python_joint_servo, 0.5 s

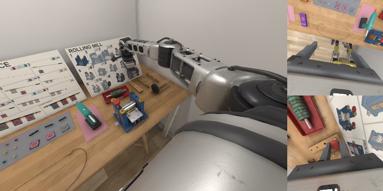R joints 83 31 -89 38 -92 83 -68, 602 -344 72, 1 0 -100, 96 -26 1, 26. L joints 137 51 -103 111 -54 102 -119, 342 207 351, 0 0 -100, 0 -100 0, 110. Torso joints 390. Base. Head -40 46. Camera 102 -52 464, 53 -45 -72, -64 -77 0
right.servo_j([1.451, 0.539, -1.551, 0.657, -1.601, 1.455, -1.187])
right.gripper.move(0.026)
left.servo_j([2.396, 0.893, -1.803, 1.941, -0.944, 1.779, -2.086])
left.gripper.move(0.110)
torso.move(0.390)
base.move(0.000, 0.000, 0.000)
head.move(-0.699, 0.804)

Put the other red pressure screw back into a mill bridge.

right.servo_j([1.555, 0.730, -1.539, 1.088, -1.592, 1.584, -1.436])
right.gripper.move(0.000)
